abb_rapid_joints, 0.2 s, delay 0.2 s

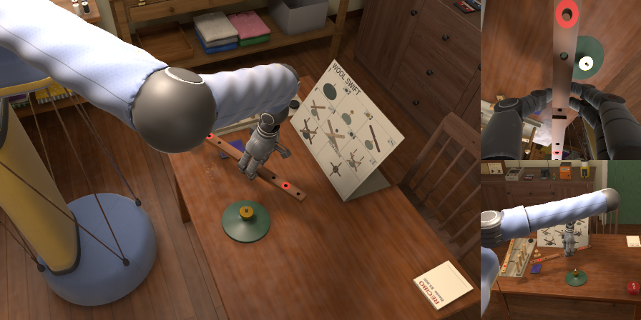R joints 92 60 -121 104 -59 3 -77, 642 -417 955, -9 15 -99, -86 -50 0, 24, tips 0 -23 176, 15 23 178, -15 23 178. Torso joints 928. Base. Camera 338 -1143 1917, 21 61 -77, 95 -32 1
MoveAbsJ [91.6,59.5,-120.9,104.4,-59.1,3.0,-77.2], vmax, fine, tool0;
g_MoveTo 23.6;
Set_thumb [0.0,-23.3,176.1];
Set_index [15.2,22.6,177.9];
Set_middle [-15.2,22.9,177.9];
Set_torso [927.6];
Set_base [0.0,0.0,0.0];

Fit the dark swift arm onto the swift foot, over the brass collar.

MoveAbsJ [86.4,67.0,-120.8,101.9,-54.0,0.9,-70.4], vmax, fine, tool0;
g_MoveTo 8.6;
Set_thumb [0.0,4.9,163.2];
Set_index [15.2,-0.3,169.0];
Set_middle [-15.2,0.9,169.7];
Set_torso [934.6];
